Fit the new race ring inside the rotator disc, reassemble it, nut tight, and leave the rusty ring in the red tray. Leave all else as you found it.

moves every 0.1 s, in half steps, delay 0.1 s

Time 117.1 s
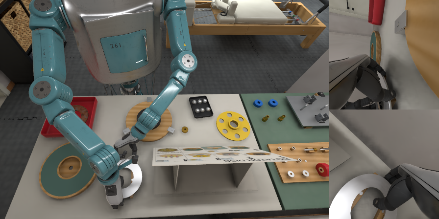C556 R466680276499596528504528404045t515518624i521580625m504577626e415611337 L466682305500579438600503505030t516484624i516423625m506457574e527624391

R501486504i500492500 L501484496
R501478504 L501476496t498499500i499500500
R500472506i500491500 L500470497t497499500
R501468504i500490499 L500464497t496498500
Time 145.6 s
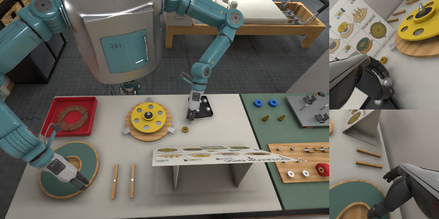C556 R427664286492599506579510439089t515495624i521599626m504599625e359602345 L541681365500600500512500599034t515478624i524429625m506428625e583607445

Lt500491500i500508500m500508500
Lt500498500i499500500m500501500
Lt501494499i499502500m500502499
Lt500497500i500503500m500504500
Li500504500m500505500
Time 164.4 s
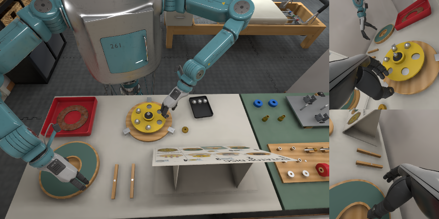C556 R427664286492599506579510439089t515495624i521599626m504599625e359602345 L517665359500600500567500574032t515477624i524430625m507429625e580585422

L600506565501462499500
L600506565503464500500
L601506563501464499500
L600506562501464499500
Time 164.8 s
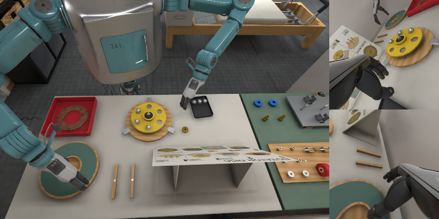C556 R427664286492599506579510439089t515495624i521599626m504599625e359602345 L535666371500600499548500588033t515477624i524429625m507429625e587587447

L586512556501470499500
L566516544500476500500
L538512524500486500500
hold
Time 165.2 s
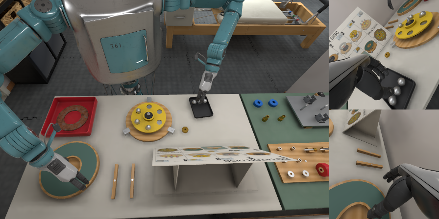C556 R427664286492599506579510439089t515495624i521599626m504599625e359602345 L554667383500600500526500597033t515477624i524429625m507429625e586588468

hold
hold
hold
L496518501
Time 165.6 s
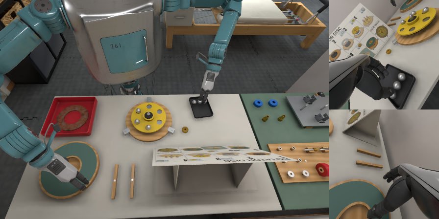C556 R426664286492599506579510439089t515495624i521599626m504599625e359602345 L557668385500600500522500598033t515477624i524429625m507429625e585588469

L493534501
L493544501
L497542500
L499536501
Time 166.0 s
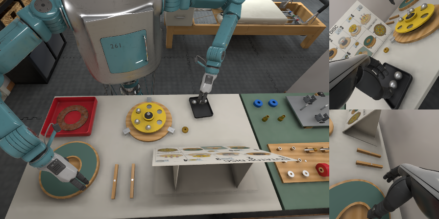C556 R427664286492599506579510439089t515495624i521599626m504599625e359602345 L556674385500600500522500598033t515477624i524429625m507429625e586590466

L500526500
L500514500
hold
hold
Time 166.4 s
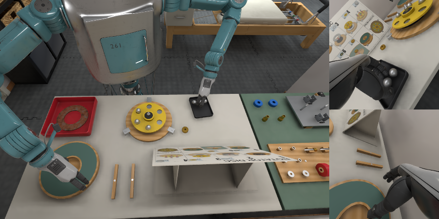C556 R427664286492599506579510439089t515495624i521599626m504599625e359602345 L556680385500600500522500598033t515477624i524429625m507429625e586592463

hold
Lt500495500i500504500m500505500
Li500510500
Lm500505500
Lt500496500i500504500m500505500
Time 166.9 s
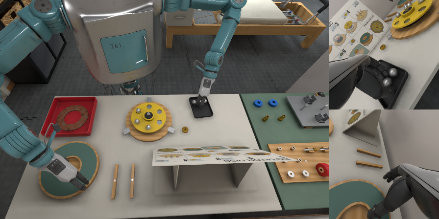C556 R427664286492599506579510439089t515495624i521599626m504599625e359602345 L556680385500600500522500598029t515475624i524431625m507431625e586592464

Lt500496500i500502500m500505500
Lt500501500i500499500m500501500
Lt501497499i499502500m500501499
Lt501493498i499504499m499503498
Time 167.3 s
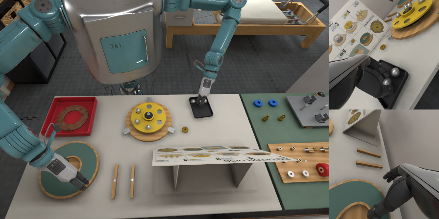C556 R427664286492599506579510439089t515495624i521599626m504599625e359602345 L556680385500600500522500598020t515472625i524438625m507436626e586592464

Lt501490497i499505499m499504498
Lt500492498i500504499
L500486500t500494499m500503499
L500462500
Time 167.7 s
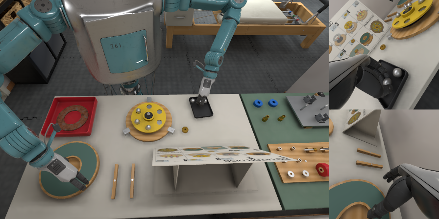C556 R427664286492599506579510439089t515495624i521599626m504599625e359602345 L556680385500600500522500598018t515470624i524438625m506436625e586592464

L489446491
L466448477
L447462463t500493498m500504499
L431482453t500492498i499504499
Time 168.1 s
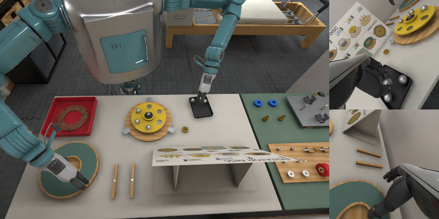C556 R427664286492599506579510439089t515495624i521599626m504599625e359602345 L554672384500600500522500598018t515470624i524439625m506436625e586590465

L424494448t500491498m500505499
L420496447e495512401
L420494447t501490497i499505498m500506498
L421494446500498500500
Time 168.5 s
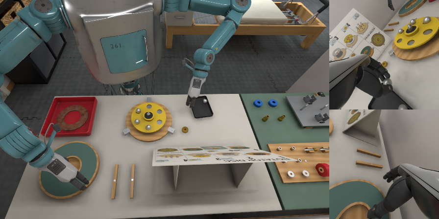C556 R427664286492599506579510439089t515495624i521599626m504599625e359602345 L540668374500600500522500598017t515470624i524439625m506437625e586592448

L423496447
L421496448
L421496448
L421496448e457510410
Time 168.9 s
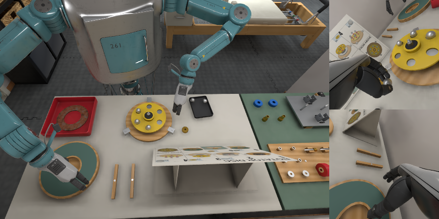C556 R427664286492599506579510439089t515495624i521599626m504599625e359602345 L524668363501600500521499598017t515470624i524440625m506437625e582596428

L424498448
L426502450
L442514461
L470530481
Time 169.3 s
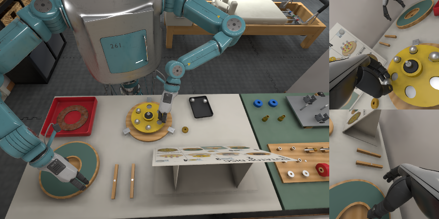C556 R427664286492599506579510439089t515495624i521599626m504599625e359602345 L506667351501600500521499598017t515470624i524440625m506437625e572598410

L489530489499514501500
L487516484500538503500e493482487
L480502477500554500500
L473502479500556500500
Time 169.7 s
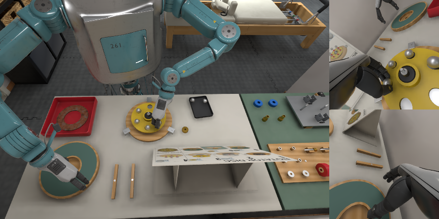C556 R427664286492599506579510439089t515495624i521599626m504599625e359601345 L501672347500600500528500596017t515470624i524440625m506437625e568600406

L470502481500556500500
L472500486500556500500
L472502486500554500500
L472502486500552500500e466486469
